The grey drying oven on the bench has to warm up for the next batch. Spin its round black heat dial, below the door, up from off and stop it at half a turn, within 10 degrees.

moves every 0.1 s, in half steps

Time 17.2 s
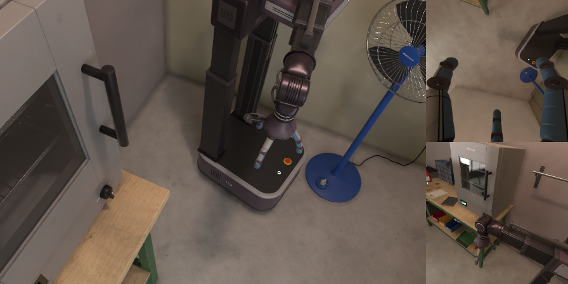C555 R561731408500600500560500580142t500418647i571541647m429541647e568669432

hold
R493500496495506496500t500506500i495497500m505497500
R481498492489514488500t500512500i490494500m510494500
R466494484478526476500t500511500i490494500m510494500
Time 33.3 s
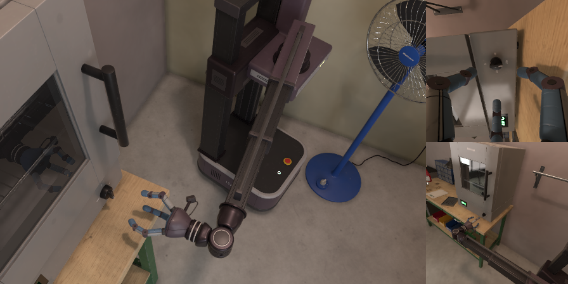C555 R467755366408502540479582447080t500452646i542524646m458524646e533754365

hold
hold
hold
hold
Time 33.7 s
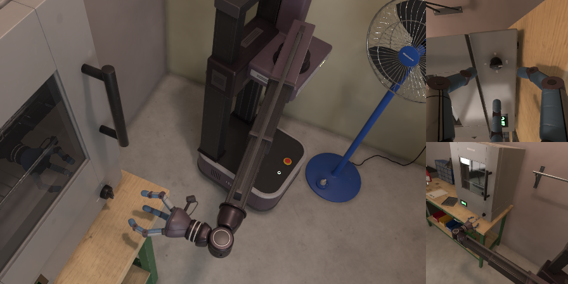C555 R467755366408502540479582447080t500452646i542524646m458524646e533754365

done
